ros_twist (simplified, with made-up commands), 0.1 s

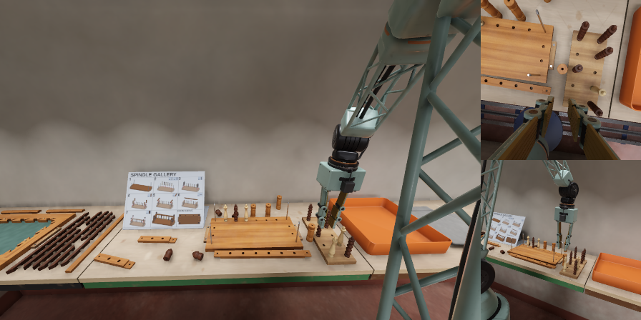R 425 -331 1034, 2 2 -100, -33 -94 -2, 32. Base. Head -21 20. Camera 66 177 1482, 88 -34 -34, -36 -93 0

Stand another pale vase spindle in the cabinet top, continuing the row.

twist: {linear: {x: -0.065, y: -0.045, z: -0.063}, angular: {x: 0.00, y: 0.00, z: 0.00}}
gripper: {position: 0.032}
cmd_vel: {linear: {x: 0.000, y: 0.000}, angular: {z: 0.00}}
head: {pan: 0.00, tilt: 0.00}
